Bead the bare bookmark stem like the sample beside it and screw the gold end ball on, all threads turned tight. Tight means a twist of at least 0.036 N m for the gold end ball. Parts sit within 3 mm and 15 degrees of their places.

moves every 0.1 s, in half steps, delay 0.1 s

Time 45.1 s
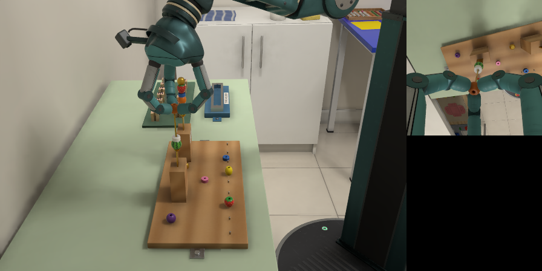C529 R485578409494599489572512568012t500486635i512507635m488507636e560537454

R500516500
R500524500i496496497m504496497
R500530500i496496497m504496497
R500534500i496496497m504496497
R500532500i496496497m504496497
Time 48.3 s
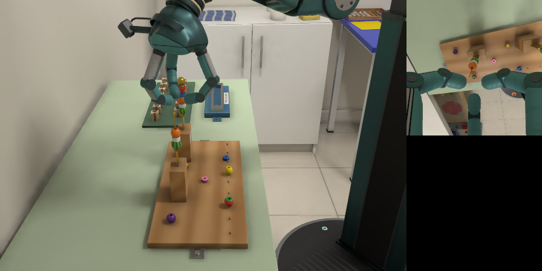C529 R489572413494599491568511573024t500479637i517510636m483510636e562539458

R548548564508474497500
R548552564508474497500
R549552561508474497500
R549552561508474497500
R545556559506476498500
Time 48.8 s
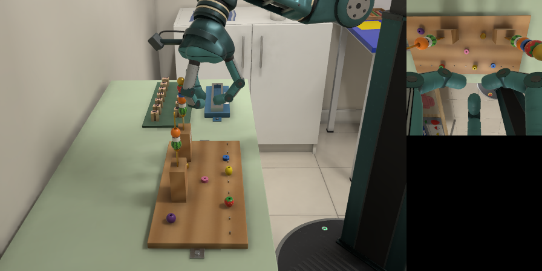C529 R502585430498600497549504587024t500479637i517510636m483510636e574545466

R539564551506480498500
R525578531503488498500
R510588515502494499500
R503592505502498499500
R500586500
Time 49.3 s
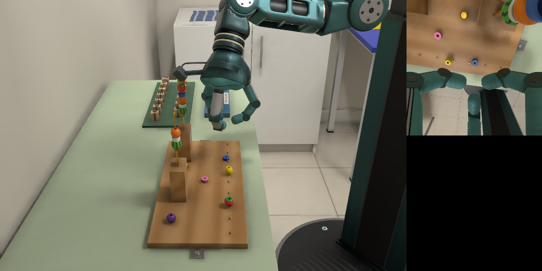C529 R509605440500600500537500593024t500479637i517510636m483510636e580547470

R499572498
R500560500
R501544502
R500530500
R500514500
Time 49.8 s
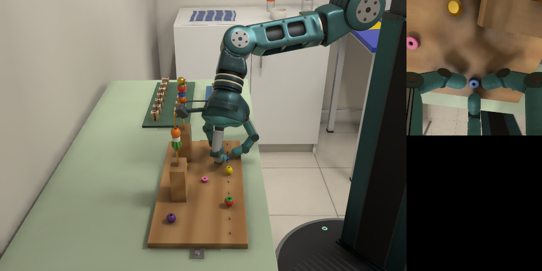C529 R509621440500600500537500593024t500479637i517510636m483510636e578546469

R500504500
hold
hold
Rt500505500i496498500m504498500
hold
Ri496498500
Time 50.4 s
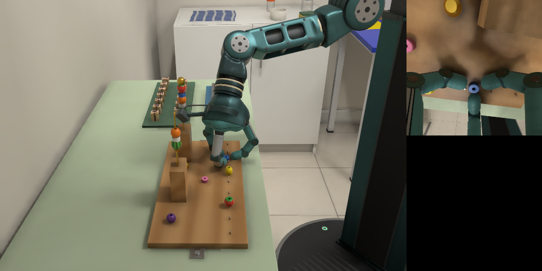C529 R509622440500600500537500593018t500483636i515509636m485509636e578546469

Rt500504500i496498500m504498500
Ri496498500
Rt500504500i496498500m504498500
Rt500500499i499499499m501499499
Rt500501498i497498497m504498497
R499494498
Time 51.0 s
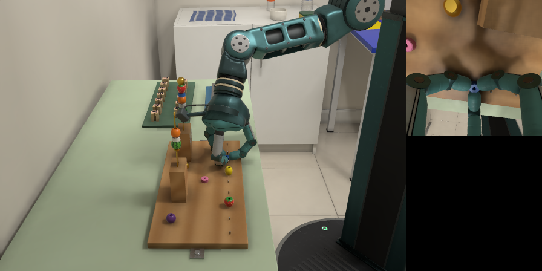C529 R509622440500600500537500593012t500486636i512507636m488507636e578546469

R499480498m503498498
R500460500t500502499
R500440500
R500422500
R500408500
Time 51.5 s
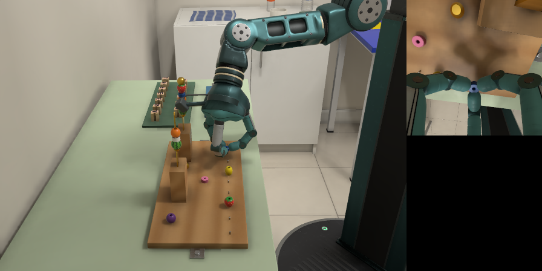C529 R509612440499600500537500593011t500486636i512507635m488507636e580547470

R497398495
R489396488
R479402473
R465416454
R452432436
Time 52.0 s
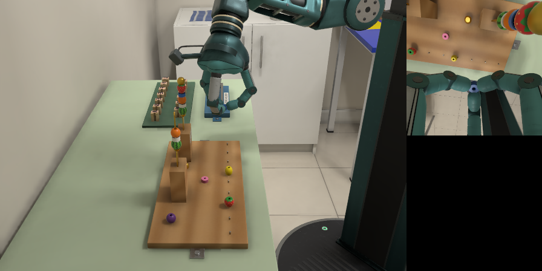C529 R506586436499600500537500593011t500486636i512507635m488507636e573545467

R443450423
R440462423
R443468427
R453472438
R461476449
